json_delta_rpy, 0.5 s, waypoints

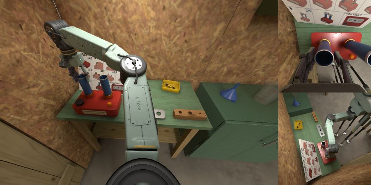R 694 383 1018, 2 0 -100, 1 -100 0, 57. Base. Head 5 43. Camera 239 7 1353, 73 6 -68, 9 -100 0

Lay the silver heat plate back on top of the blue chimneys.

{"arm": {"position": {"x": -9.1, "y": -17.2, "z": 66.7}, "rotation": {"roll": 0.1, "pitch": -0.1, "yaw": 0.0}, "grip": 0.36}}
